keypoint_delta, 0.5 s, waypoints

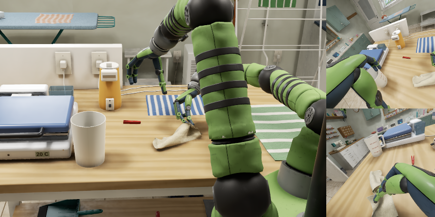R 127 862 1648, 16 65 -74, -99 9 -14, 0, tips 16 27 147, 15 44 144, 7 35 76. L -31 608 1423, 0 100 0, 77 0 -64, 118, tips 15 27 141, 23 -110 144, 6 -110 144. Camera 923, 1 44 90, 100 -3 0

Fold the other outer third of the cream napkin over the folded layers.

R497515507513511514513511511t499505500i500496498m501500497 L500500500500500500500500500
